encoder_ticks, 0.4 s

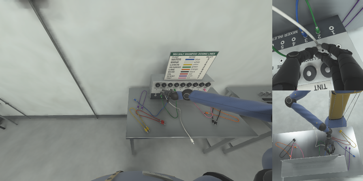R joints 60 61 -86 111 -19 -51 32, 858 -342 1036, 78 -2 -62, 22 94 25, 0, tips 0 -10 176, 15 21 179, -15 1 175. Torso joints 927. Base. Camera 139 -10 1748, 73 -1 -68, -1 -100 -1
2731,2738,1069,3314,1834,1471,2413,0,0,-10,176,15,21,179,-15,1,175,927,0,0,2048

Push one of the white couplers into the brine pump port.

2735,2727,1079,3307,1802,1467,2437,0,0,-2,172,15,8,175,-15,-1,175,927,0,0,2048
